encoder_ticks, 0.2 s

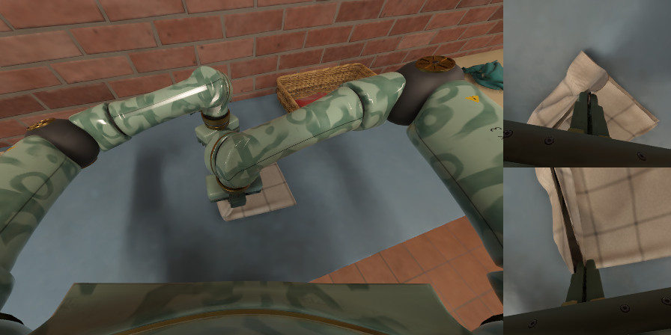R joints 101 6 -103 117 103 -90 125, 345 47 82, 11 10 -99, 25 -96 -7, 2. L joints 82 23 -77 93 121 -124 -25, 492 92 82, -8 2 -100, 70 -71 -8, 3. Torso joints 274. Base. Head 0 56. Camera 164 0 496, 56 0 -83, 0 -100 0
3195,2118,878,3380,3217,1025,3474,2,2981,2314,1177,3105,3419,639,1761,3,274,0,0,2048,2049,2685

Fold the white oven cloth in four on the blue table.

3194,2116,878,3378,3217,1025,3476,0,2981,2316,1178,3106,3417,639,1760,3,274,12,-47,2048,2049,2685
